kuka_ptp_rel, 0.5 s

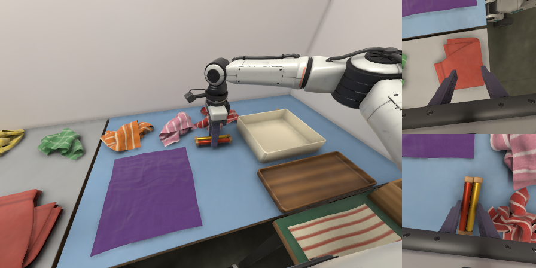R joints 101 31 -106 81 101 -82 -34, 537 -175 26, 0 0 -100, 99 -14 0, 36. L joints 129 82 -101 117 -72 112 -53, 331 389 168, 0 0 -100, -100 1 0, 60. Torso joints 210. Base. Head -15 42. Camera 151 -22 425, 72 -19 -67, -26 -97 0

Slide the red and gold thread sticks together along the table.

R: PTP_REL {A1 2.20, A2 -3.67, A3 2.93, A4 7.18, A5 1.21, A6 -2.04, A7 9.33}
R: GRIP(31.6)
